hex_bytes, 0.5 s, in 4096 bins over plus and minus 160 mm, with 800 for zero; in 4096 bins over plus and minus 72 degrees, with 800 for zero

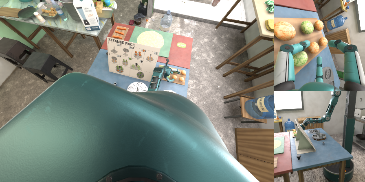R 330 725 419, 85 53 1, 28 -42 -86, 61, tips 0 -39 153, 33 19 152, -34 20 153. Base. Head 37 70. Camera 793, 0 94 35, 100 0 0

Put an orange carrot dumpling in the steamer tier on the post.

7F37FF83B800800800955800800800800800800800800800800800800800800
